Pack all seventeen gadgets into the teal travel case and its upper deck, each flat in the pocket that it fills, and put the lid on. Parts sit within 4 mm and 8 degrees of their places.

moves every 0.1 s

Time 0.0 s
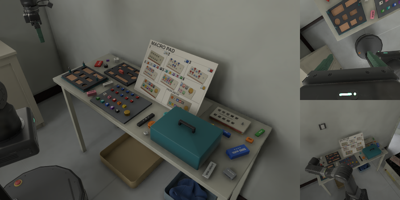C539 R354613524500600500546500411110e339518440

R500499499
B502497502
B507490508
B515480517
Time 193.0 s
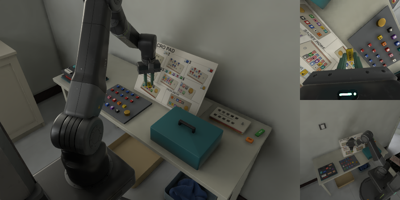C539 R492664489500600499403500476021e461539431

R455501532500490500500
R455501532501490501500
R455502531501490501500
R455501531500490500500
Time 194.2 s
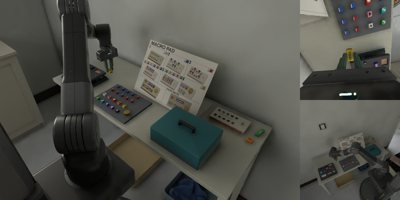C539 R434666531500600500423500436021e430558451

R458502529500491500500
R463503526501492500500
R468503522501493500500
R475504517501494501500
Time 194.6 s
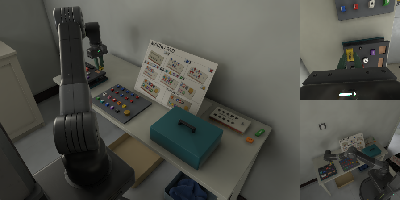C539 R418668542500600500431500428021e421570457

R481505513501495501500
R488505508
R494505503500499500500
R498502500
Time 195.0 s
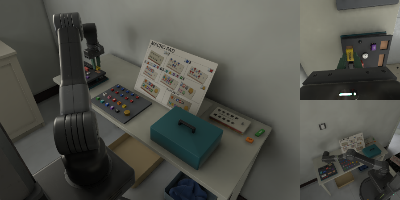C539 R414671545500600500433500425021e418576459

R500500499
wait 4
R501499498
R501499497
hold
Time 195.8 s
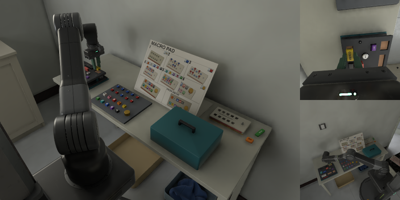C539 R414671545500600500433500425021e418576460

hold
hold
R500504499
R500509499
R501510499
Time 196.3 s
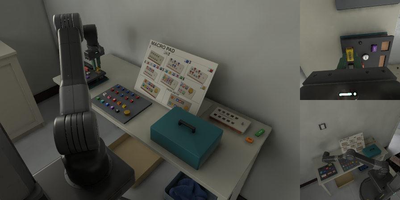C539 R414673545500600500433500425021e418577460

R501507499
R500504499
R500502499
R500501499
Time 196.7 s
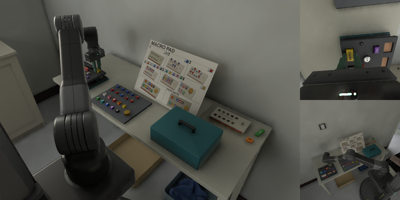C539 R414676545500600500433500425021e418578461

R500500499
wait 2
R500499499500500500510
R500499499500500500507
hold
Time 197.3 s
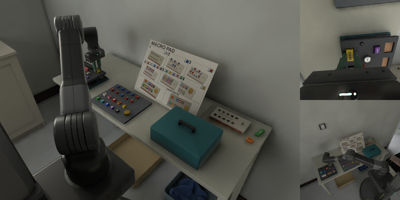C539 R414676545500600500433500425021e418578461

hold
hold
hold
R502495497
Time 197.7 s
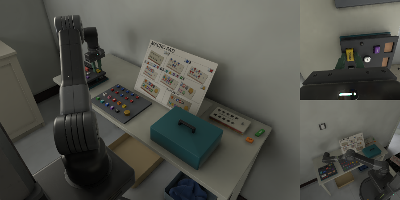C539 R414676545500600500433500425028e418578461

R504488495
R512483488
R522482479
R532485471500499500510
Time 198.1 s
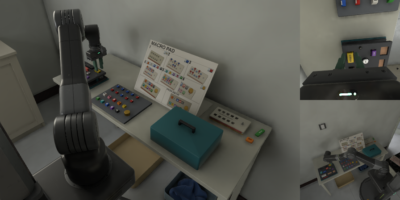C539 R419670540500600500433500425028e421570457

R538490465
R541495463500500500500
R541497463
R541498463
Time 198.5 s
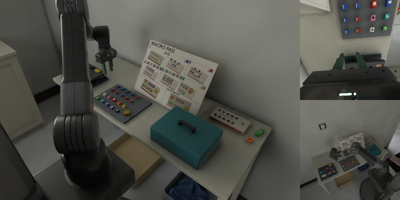C539 R436668526500600500434500425038e430556450

R542499462
R543499462
R543499463
R542498464
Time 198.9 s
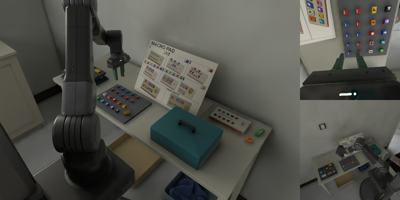C539 R455668510499600500434500425038e440547442

R542499464
R542499463
R543499464
R543499464
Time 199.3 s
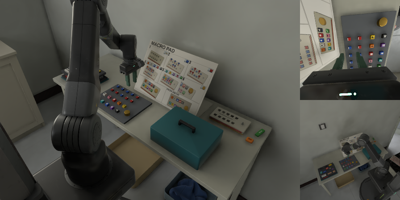C539 R473668495499600500434500425038e450542436

R543499464500499499500
R543499464
R543498465
R544499465
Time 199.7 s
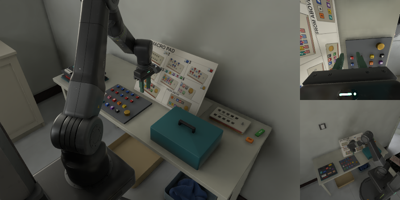C539 R492668481500600500435500424038e460538430

R544499465
R544499465
R544499466
R544499467
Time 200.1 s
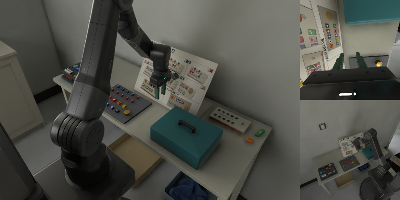C539 R511668466500600500435500424038e471537423

R544499467
R545499467
R545499468
R545499468
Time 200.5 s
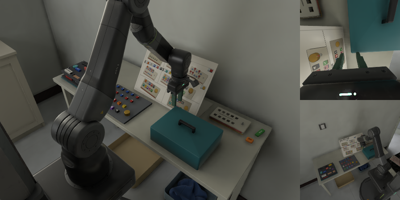C539 R530667453500600500435500424038e482538417

R546499469
R546498469
R546499470
R546500471
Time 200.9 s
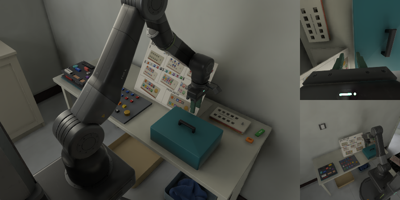C539 R550667440500600500435500424038e494540411

R547501472500499500500
R547502472
R548504473
R548506474
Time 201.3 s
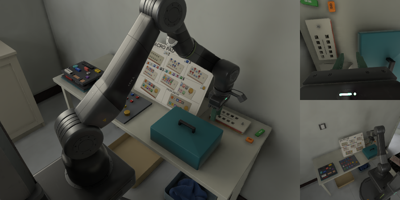C539 R571668428499600500435500424038e506547406

R548508475
R548510477
R547512480
R543512483
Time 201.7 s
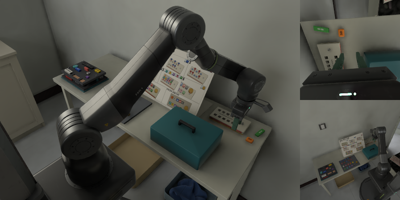C539 R592673418499600500435500424038e520558402

R538512486
R531511489
R523511493
R515510496
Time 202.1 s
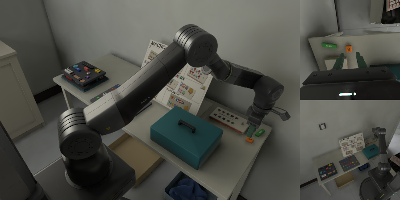C539 R606678414499600500435500424038e529570400

R508508498
R502504499
R499501500
hold
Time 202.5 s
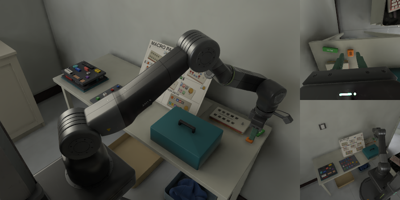C539 R608681413500600500435500424038e531573400

hold
R499499500
hold
hold
R498499501
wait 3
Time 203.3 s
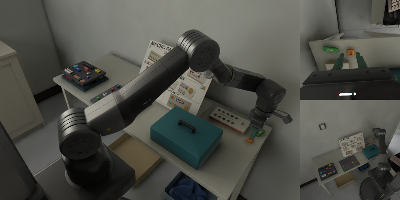C539 R608681413500600500435500424038e530573400

R496506502500502500500
R493513503500504500500
R494515502
R498511501
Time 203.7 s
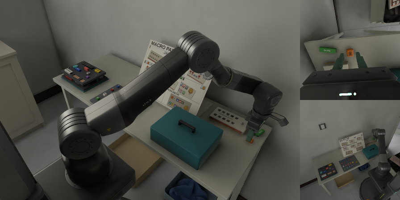C539 R607686414499600500433500426038e531575401

R499508500
R499506500
hold
hold
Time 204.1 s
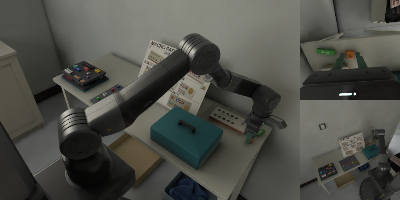C539 R607689414499600500433500426038e532576401

R499499500500500499462
hold
hold
hold
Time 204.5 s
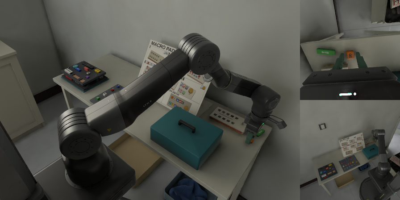C539 R607689414500600500433500426037e532576401

hold
hold
hold
hold
R498491500
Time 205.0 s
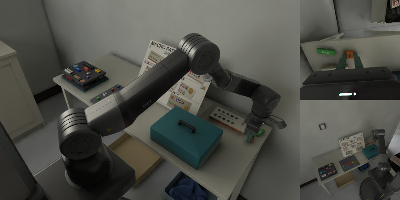C539 R607688414500600500433500426023e532576401

R496482501
R486473506
R475470512
R463472519
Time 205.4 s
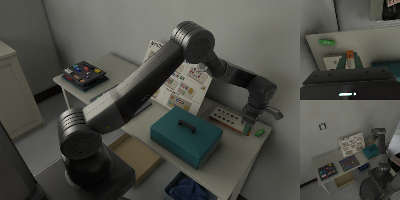C539 R600678418501600500433501426023e526567402

R455479523
R451485524
R450488524
R450490525
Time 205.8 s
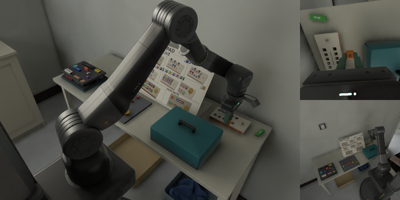C539 R579672428501600500433501426023e513554406

R450490525
R450491525
R449491525
R449492525
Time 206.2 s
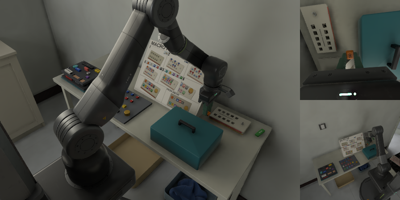C539 R558668439501600500433501426023e500544411

R450492525
R450493525
R450495524
R450497525
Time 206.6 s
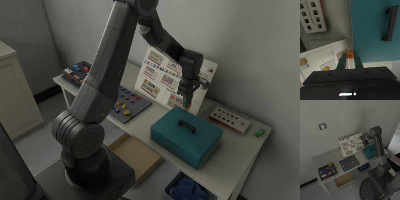C539 R536666449501600500433501426023e486538415

R449498525
R449499525500499501500
R450500524
R450500524
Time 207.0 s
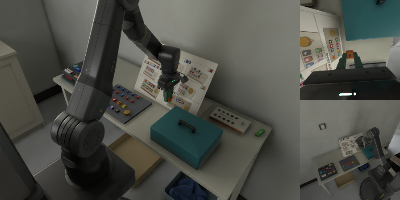C539 R515666460500600500433500426023e474535419

R450499525
R450500525
R450500525
R450500524
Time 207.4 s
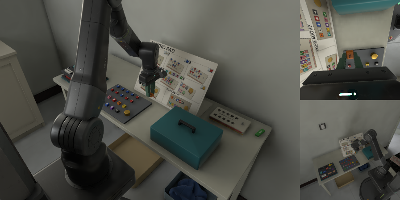C539 R493666471500600500433500426023e462535424

R450500524
R450500525
R450500525
R450500524
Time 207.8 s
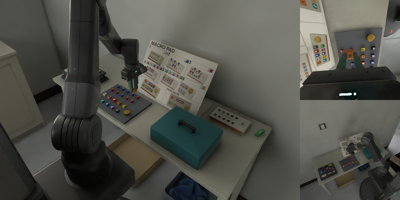C539 R472666482500600499433500426023e450535428

R450500524
R450499524
R450499524
R450500524
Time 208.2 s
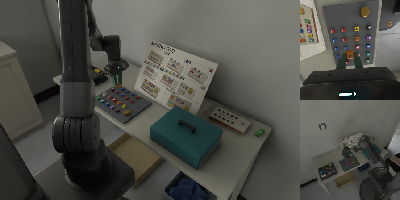C539 R450667493500600500433500426023e439538432

R451500524
R451500524
R450499524
R450499524
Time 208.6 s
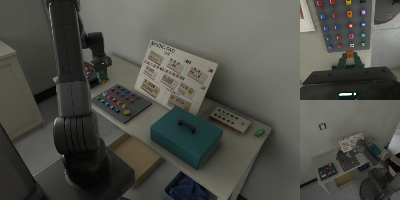C539 R429667503500600500433500426023e427543436

R451500524
R452501524
R453501523
R458501521
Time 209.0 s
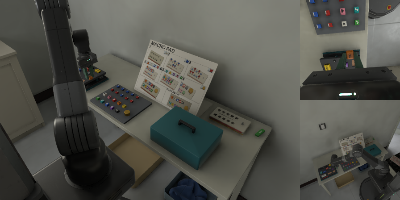C539 R408667514500600500433500426023e417550441

R464502518
R472504514
R478505510
R487505506
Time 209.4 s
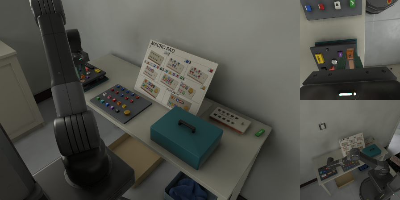C539 R397669520500600500433500426023e410557445

R493505502
hold
hold
hold
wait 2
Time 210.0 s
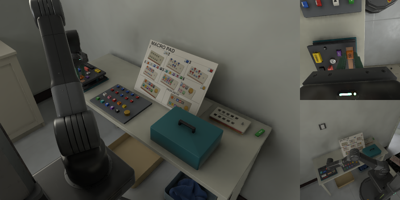C539 R396671520500600500433500426023e409558445

R502500498
hold
hold
hold
R500504499500499500500
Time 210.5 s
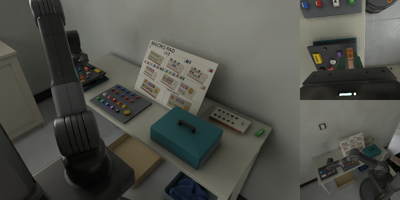C539 R396671520500600500433500426023e409558445

R500509499
R500510499
R500507499
R501505499
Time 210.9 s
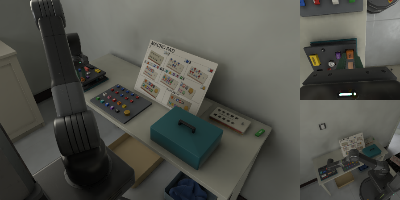C539 R396675520500600500434500425023e408560447

R501503499
R500502499
hold
hold
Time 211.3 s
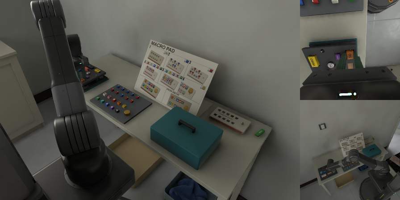C539 R396676520500600500434500425023e408561447

hold
R501499499500500500510
R501499499500500500507
hold
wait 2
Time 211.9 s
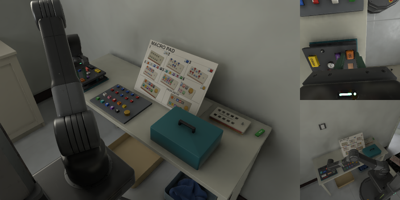C539 R396676520500600500434500425033e408561447

hold
R502496498
R504489496500499500500
R513483492501497500500
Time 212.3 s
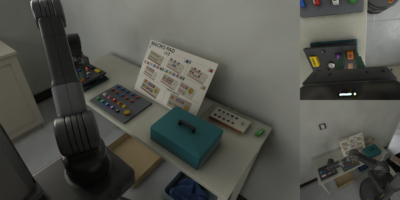C539 R397674519500600499434500425030e409559446

R526482485501495500500
R538486478500493500503
R546490473499492500500
R550494471500491500500
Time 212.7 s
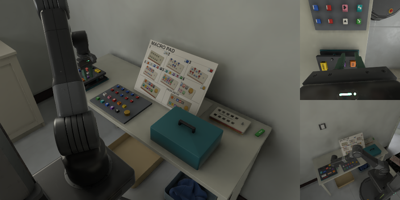C539 R411668511500600500442500419030e417549441

R551497470500491500500
R551498470500491499503
R551498471500491499500
R551498471499491500500
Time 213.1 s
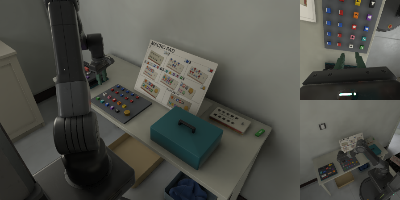C539 R433667499500600501453500412033e429541435

R552498471499491500500
R552499472500491499500
R552498472500491499500
R551498472500491500500
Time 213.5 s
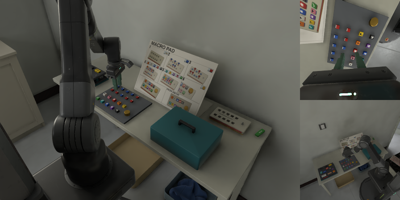C539 R456667487500600500466500406033e440537430

R551498472500491500500
R552498472500491499500
R552499472500491499500
R552499473500491500500
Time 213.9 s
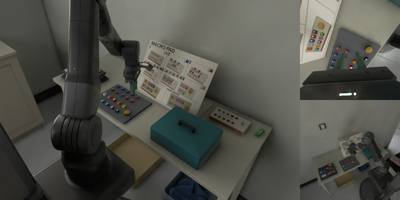C539 R478667476500600500479500402033e452534426

R552498474500491500500
R553498474500491499500
R553498474499491499500
R552498474499491499500
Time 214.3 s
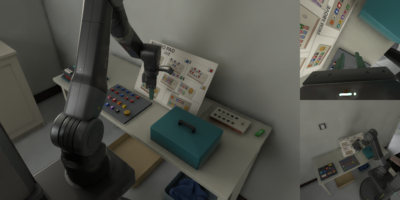C539 R500666465499600500492500400033e465534422

R552498475500491499500
R553498475500491499500
R553499475500491500500
R553499476500491500500
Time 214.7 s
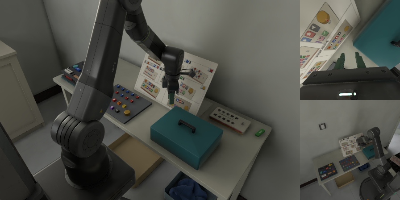C539 R523666455499600500506500400033e478536417

R553499476500490499500
R553500477500490499500
R553502477499491499500
R554503478499491499500
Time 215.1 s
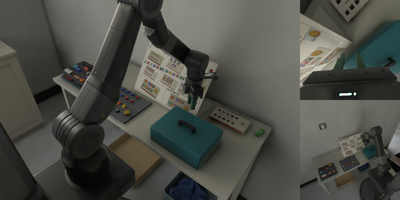C539 R546666445500600500520500402033e491540414

R554504479500491500500
R554505480500491500500
R554506481500491499500
R554507482500491499500
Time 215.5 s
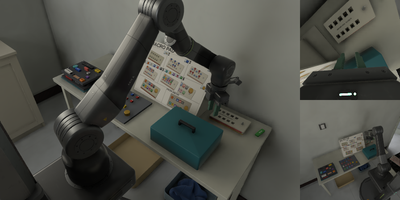C539 R570669437499600500533500406033e505549411

R554508482500491499500
R554509483500491499500
R554509485500491500500
R553508487500492500500
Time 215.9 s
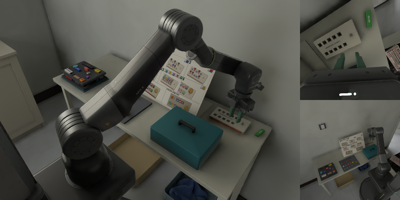C539 R594673430499600500546500411033e520562408

R552509489500492499500
R547509491500492499500
R540509494500493499500
R532508496500495499500
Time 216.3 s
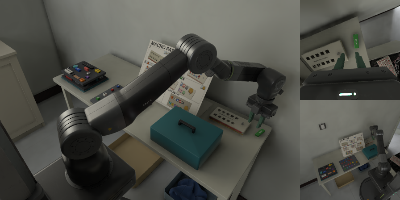C539 R614677426499600500556500417033e532581406

R525508497500496499500
R517507498
R509506500500499499500
R503504501
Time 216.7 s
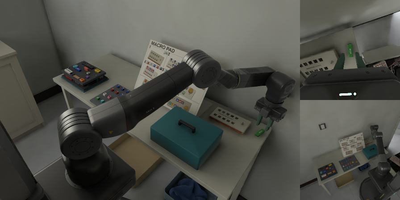C539 R623680425500600500559500419033e536592406

hold
hold
hold
hold
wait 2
